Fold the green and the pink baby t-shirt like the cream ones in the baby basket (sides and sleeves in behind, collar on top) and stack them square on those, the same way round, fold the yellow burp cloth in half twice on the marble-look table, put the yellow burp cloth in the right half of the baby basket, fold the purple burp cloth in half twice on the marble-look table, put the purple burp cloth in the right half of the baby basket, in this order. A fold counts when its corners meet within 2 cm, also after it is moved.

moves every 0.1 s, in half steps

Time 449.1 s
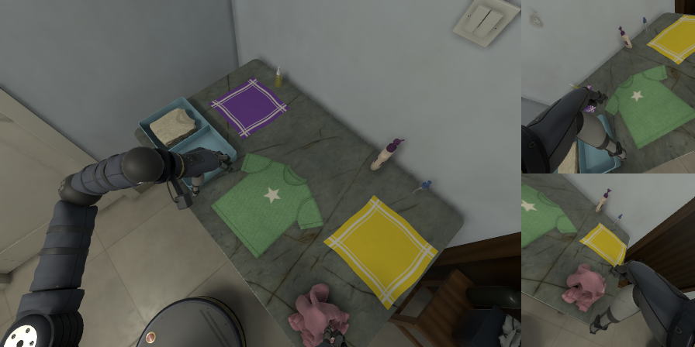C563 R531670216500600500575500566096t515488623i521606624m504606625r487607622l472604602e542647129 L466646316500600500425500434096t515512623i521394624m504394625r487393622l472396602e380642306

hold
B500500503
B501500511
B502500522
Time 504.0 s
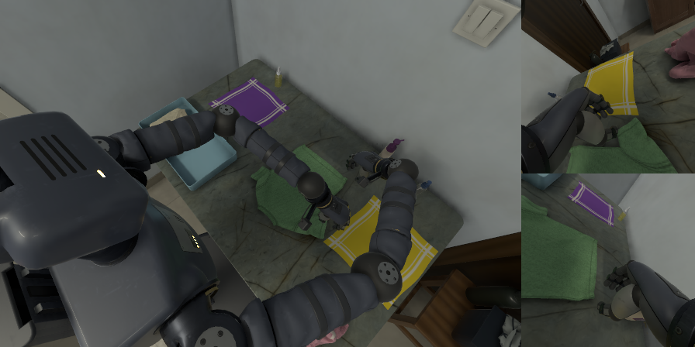C563 R583695345500600501463500593033t515523624i521570626m504571625r488572622l472574609e558632255 L556695298500600500407500537025t515473624i521433626m504433626r488433622l472431609e473638360

R498540499e500542500 L498540499e499540502
R498538499e500540500 L498538499e499540502
R500538500e500538500 L500538500e499538502
R500536500e500536500 L500534500e500536503
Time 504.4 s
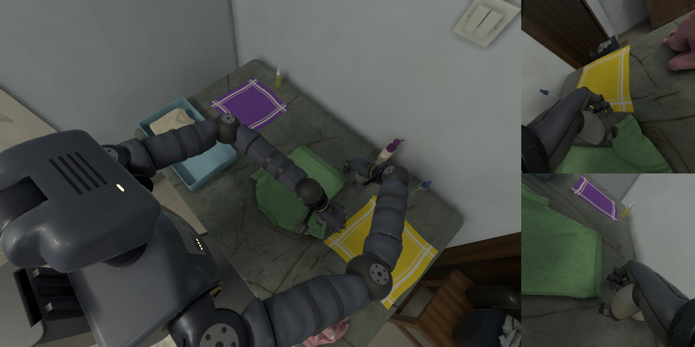C563 R583703345500600501463500593033t515523624i521570626m504571625r488572622l472574609e558641255 L556704298500600500407500537025t515473624i521433626m504433626r488433622l472431609e473647360

R500526500e501532498 L499526502e500532503
Re503514497
hold
hold
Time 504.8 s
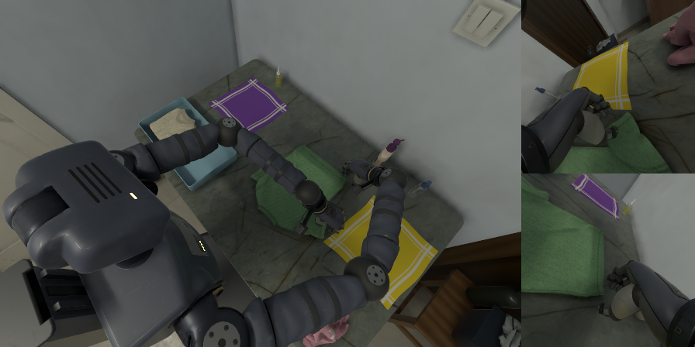C563 R584706345500600501463500593033t515523624i521570626m504571625r488572622l472574609e559645255 L556707298500600500407500537025t515473624i521433626m504433626r488433622l472431609e473651360

R498502499
hold
hold
R496502499 L498504499
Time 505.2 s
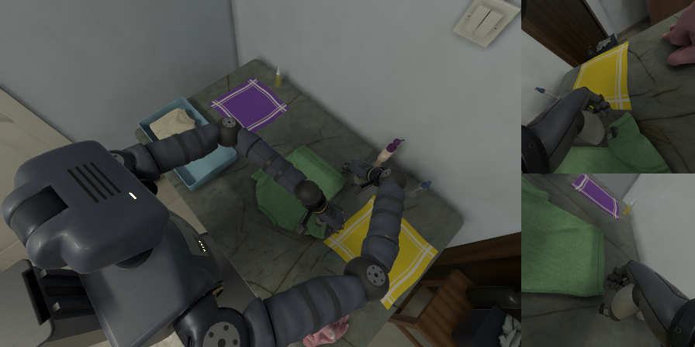C563 R583707345500600501463500593033t515523624i521570626m504571625r488572622l472574609e559645255 L556707298500600500407500537025t515473624i521433626m504433626r488433622l472431609e473651360

R494502498 L494506498
R491506495 L490510499
R490508494499502502500 L489514501
R491510495 L488516498
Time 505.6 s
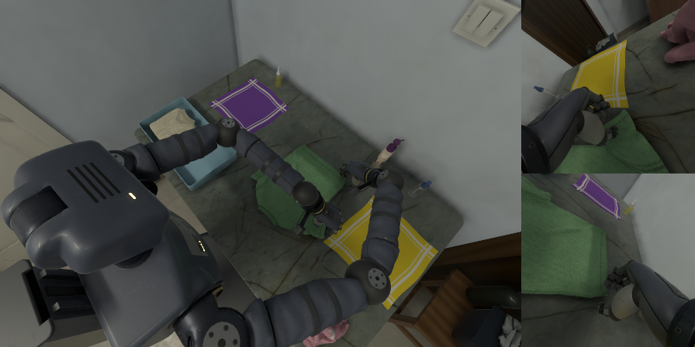C563 R582708344500600500464500593033t515523624i521570626m504571625r488572622l472574609e559646253 L554709298500600500407500537025t515473624i521433626m504433626r488433622l472431609e472653361

R493512496 L490516499
R494516498 L494516500
R497518500 L499516502
R500518500 L500514500
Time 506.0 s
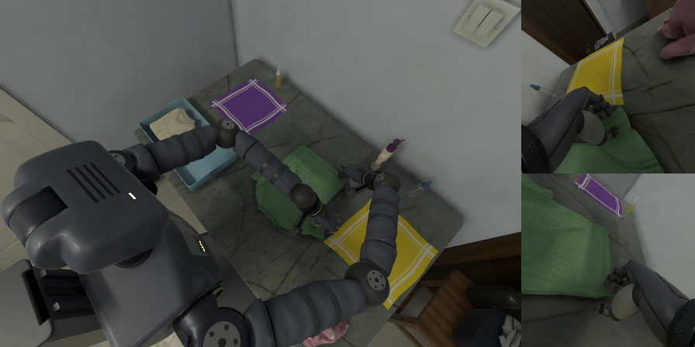C563 R580711343500600500464500593033t515523624i521570626m504571625r488572622l472574609e559647252 L553713298500600500407500537025t515473624i521433626m504433626r488433622l472431609e471655361

R500516500 L500510500
R499512502 L500506500
R499508502 L500504500
R500506500
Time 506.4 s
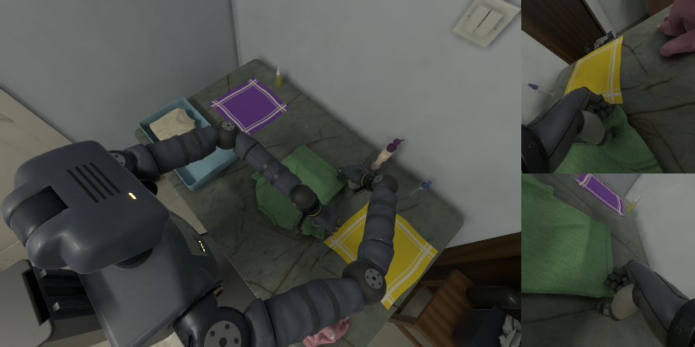C563 R580714343500600500464500593033t515523624i521570626m504571625r488572622l472574609e559649253 L553714298500600500407500537025t515473624i521433626m504433626r488433622l472431609e471656360

hold
hold
hold
L500502500
R500502500 L500504500
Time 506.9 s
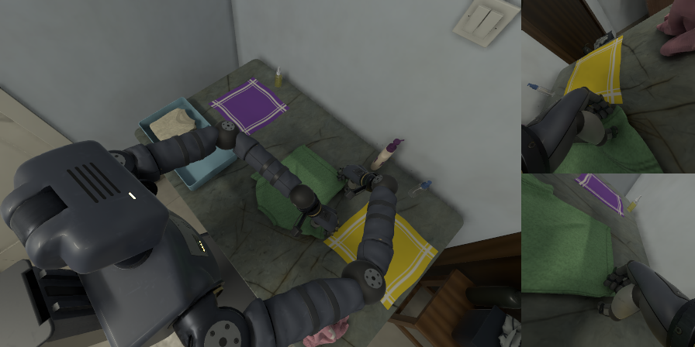C563 R580715343500600500464500593033t515523624i521570626m504571625r488572622l472574609e559649253 L553715298500600500407500537025t515473624i521433625m504433625r488433622l472431609e471656360

R500504500 L500506500
L500508500
R500504500i500501500 Lm500499500
R500506500m500501500
hold
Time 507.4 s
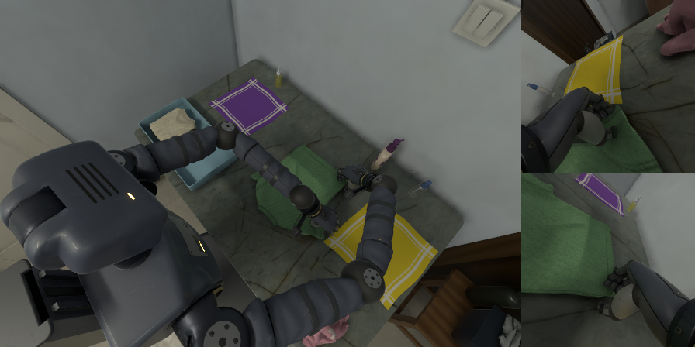C563 R580715343500600500464499593033t515523625i521570625m504570625r488572622l472574609e558650253 L553715298500600500407500537025t515473624i521434625m504434625r488433622l472431609e471656360

Ri501501500
Ri501502500 Li500499500
hold
Rm500501501
hold
Lm500498500
Rt500506500i500496501m500496501r500495500l500495500 Lt500495500i500504500m500504500r500505500l500505500
Ri500496500m500496500
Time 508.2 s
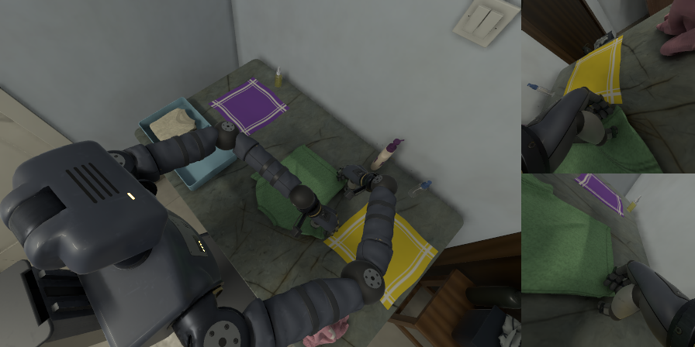C563 R580715343500600501464499593029t515525625i521569626m504569625r488569622l472571609e558650253 L553715298500600500407500537021t515472624i521435625m504435625r488435622l472433609e471656360

R501506498i500495500m500495500r500495500l500495500 Li500504500r500505500l500505500
Rt500505500i500494500m500495500r500495500l500495500 L499508502t500496500i500504500m500504500r500505500l500506500
Rt500504500m500495500r500495500l500494500 Lt500496500i500504500m500504500r500505500l500506500
Rt500504500i500495500m500495500r500495500l500494500 Lt500496500i500504500m500504500r500505500l500506500
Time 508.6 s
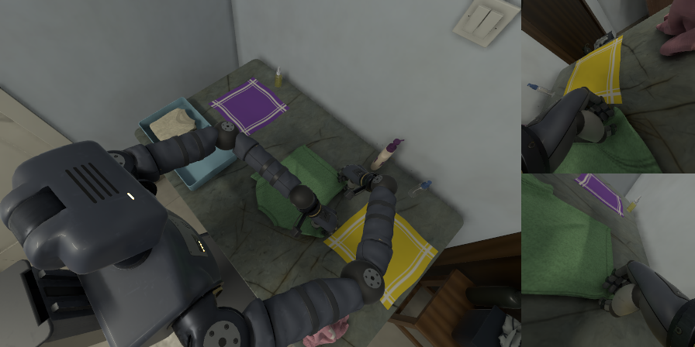C563 R580715343500600501464499593017t515531625i521563626m504562625r488563622l472564609e558650253 L553715298500600500407500537012t514467624i521440625m504440625r488441622l472440609e471656360

Rt500505500i500494500m500495500r500495500l501494500 Lt501495500i500504500m500504500r500505500l500506500
Rt500505500i500494500m500496500r500495500l501494500 Lt501495500i500504500m500504500r500505500l500506500
R501508498t500505500i500494500m500496500r500495500l500494500 Lt501495500i500504500m500504500r500505500l500506500
Rt500505500i500494500m500496501r500495500l500494500 Lt500495500i500504500m500504500r500505500l501506500
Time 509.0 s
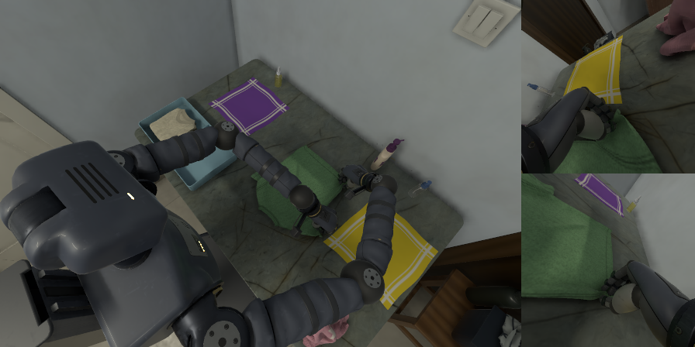C563 R580715344500600501464499593006t515536625i521557626m504557625r488557622l472557610e558650253 L553715298500600500407500537003t515463625i521445625m504445625r488447622l472448610e470656360

Rt500505500i500494500m500496501r500495500l500494500 Lt500495500i500505500m500504500r500505500
Rt500506500i500493499m500495500r500494500l500494500 Lt500494500i500505500m500504500r500505500
Rt500507499i499492498m500494499r500494500l500495500 L502508501t500493499i500506499m500505500
Rt500508499m500494500r500494500 Lt500497499i500506498m500505500
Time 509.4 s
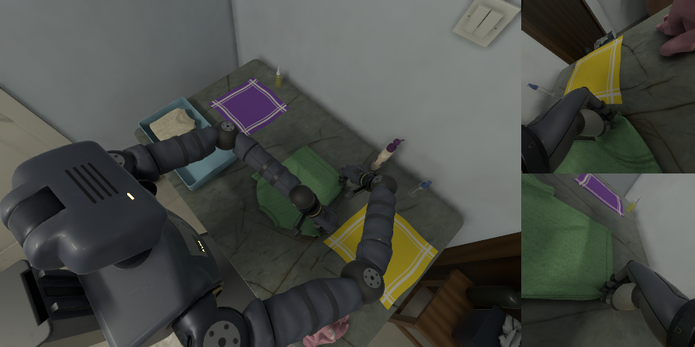C563 R580715344500600501464499593000t514539626i522553626m504552626r487550622l472550610e558650253 L553715298500600500407500537000t515462626i521448626m504448626r488453622l473451610e471656360

Rt500504499i499497499m500495500 Lt500496499i500505499
R503508497t502512497i499493498m500498499 L499508502t502479492i499510496m501504497
R503508497t504529488i498484494m500494496 Lt504463483i498518492m501508495
Rt506543477i497476489m501490494 Lt507453472i497525487m501511492
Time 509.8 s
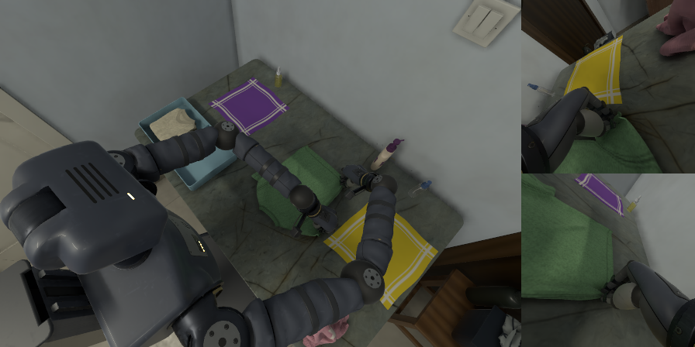C563 R580715343500600501464499593000t513539626i518552626m503551625r487547622l472549610e558650253 L553715298500600500407500537000t514460625i521448626m504449625r488453622l473451610e471656360

Rt508546472i498473486m501488493 Lm501512493
Lt507455473
Rt507545473i497474487 L502508501
hold
L499510502
R501508498
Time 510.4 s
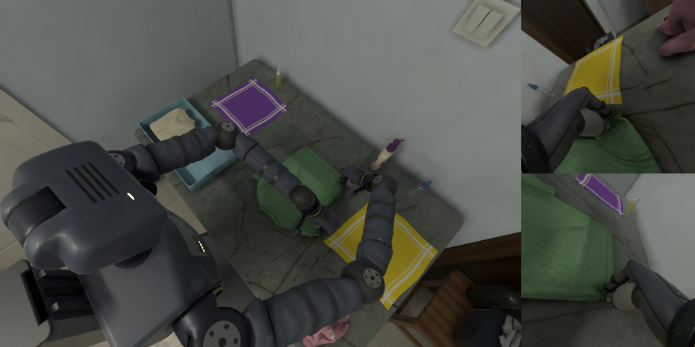C563 R580715343500600501464499593000t514541625i522551626m504551625r487547622l472549610e558650253 L553715298500600500407500537000t515460625i521448626m504449625r488453622l473451610e471656360

L499508502
hold
hold
L499510502
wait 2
R500508500497500500500 L499504502500502500500
R500506500496500499500 L496498505498504499500
R497502500496498499500 L496486507497504497500
